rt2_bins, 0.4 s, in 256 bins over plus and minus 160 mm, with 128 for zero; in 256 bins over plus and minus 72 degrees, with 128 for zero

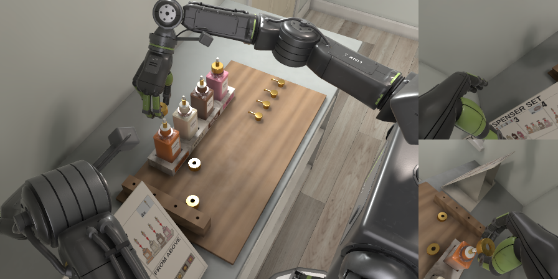R 596 -48 229, -1 0 -100, -11 99 0, 28, tips 15 26 124, 24 68 125, 6 70 125, -10 43 56, -22 42 51. L 467 355 411, 0 0 -100, -100 0 0, 96, tips 15 12 123, 21 -106 124, 4 -106 125, -13 -107 122, -28 -104 102. Base. Camera 158 455 920, 32 -54 -78, -86 -51 -1

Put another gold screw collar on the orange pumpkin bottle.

0 125 127 110 130 125 128 222 128 128 128 128 128 128 128 128 128 128 128 128 128 128 128 128 128 128 128 128 128 0 128 128 128 128 128 128 128 128 128 128 128 128 128 128 128 128 128 128
